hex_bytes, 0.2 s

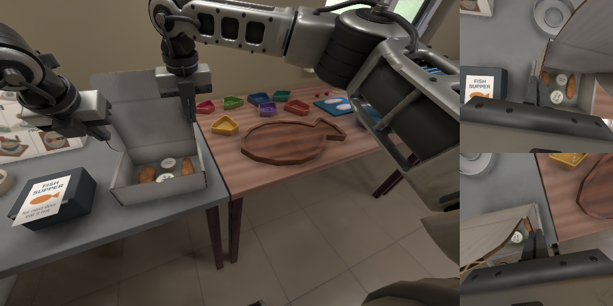R -101 224 389, -3 99 10, 96 0 27, 2. L -297 233 322, -11 88 46, 97 0 24, 2. Base. Camera 410, 0 67 74, 100 0 0

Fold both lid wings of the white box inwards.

7577D88527DD9958B9FFF74B82882D84298276CFFF800800800
